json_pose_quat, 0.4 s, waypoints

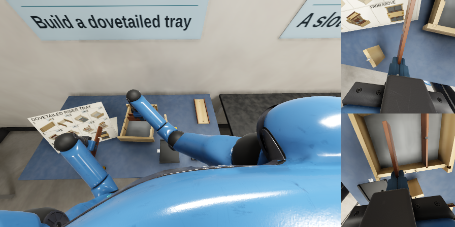R 530 41 178, -1 0 -100, 94 -34 -1, 5. L 416 350 184, 20 7 -98, -31 -94 -14, 5. Base. Camera 97 -21 855, 51 -17 -84, -31 -95 0
{"right": {"position": [0.530, 0.041, 0.178], "rotation": [0.002, -0.817, -0.576, 0.002], "gripper": 0.005}, "left": {"position": [0.416, 0.350, 0.184], "rotation": [0.053, -0.980, 0.165, -0.095], "gripper": 0.005}, "base": [0.000, 0.000, 0.000]}

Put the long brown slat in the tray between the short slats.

{"right": {"position": [0.526, 0.105, 0.113], "gripper": 0.000}, "left": {"position": [0.416, 0.350, 0.185], "gripper": 0.000}}
